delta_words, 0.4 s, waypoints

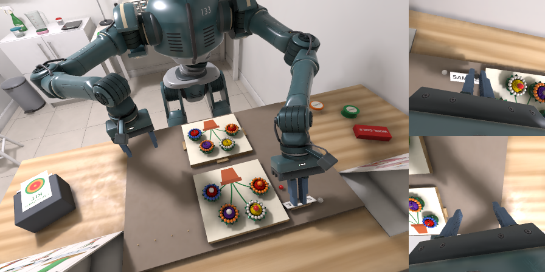R -229 442 371, 0 100 0, -92 0 -40, 70. L 198 491 213, 9 84 -54, -99 0 -16, 12. Base. Camera 568, -6 74 67, 100 9 0

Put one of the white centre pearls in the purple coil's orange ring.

R right 0 L left 105 up 47 away 103 tipaway 1 cw 16 close 12 B500500500
